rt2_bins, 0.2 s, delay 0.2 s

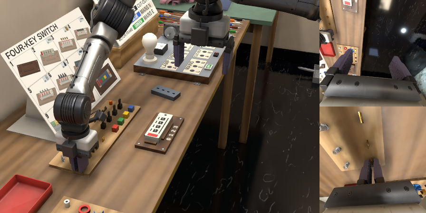R 550 -335 828, 0 0 -100, 0 100 0, 9. L 477 -39 1141, 0 0 -100, 0 100 0, 94. Base. Camera 1263 150 1528, -80 -29 -53, -35 94 0

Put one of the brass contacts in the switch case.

0 128 128 128 128 128 128 254 128 128 128 128 128 128 0 128 128 128
